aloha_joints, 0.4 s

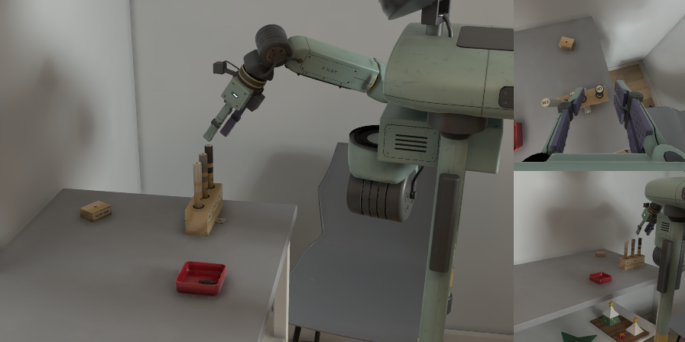R joints 98 99 -57 126 -84 85 40, 629 -203 206, 55 -7 -83, -13 -99 0, 50. Torso joints 618. Base. Camera 65 1334 781, 27 -88 -38, -96 -29 0
[1.711, 1.722, -0.994, 2.198, -1.474, 1.479, 0.694, 0.41, 0.618, 0.000, 0.000, 0.000]

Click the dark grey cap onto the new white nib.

[1.774, 1.739, -0.880, 2.222, -1.371, 1.535, 0.687, 0.61, 0.618, 0.000, 0.000, 0.000]
